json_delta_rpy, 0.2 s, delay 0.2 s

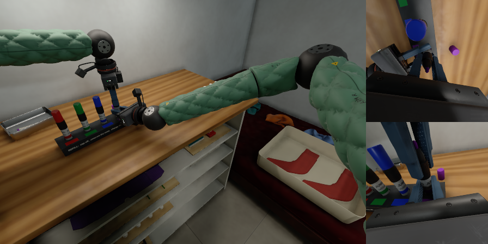R 747 265 57, 53 83 -17, 84 -54 0, 20. L 746 262 101, 0 0 -100, 93 37 0, 24. Base. Camera 149 2 437, 80 -1 -59, -1 -100 0

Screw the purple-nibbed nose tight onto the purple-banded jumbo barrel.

{"right": {"grip": 0.00}, "left": {"position": {"x": -0.1, "y": -0.1, "z": -0.3}, "rotation": {"roll": 0.0, "pitch": 0.1, "yaw": -20.6}, "grip": 0.00}}
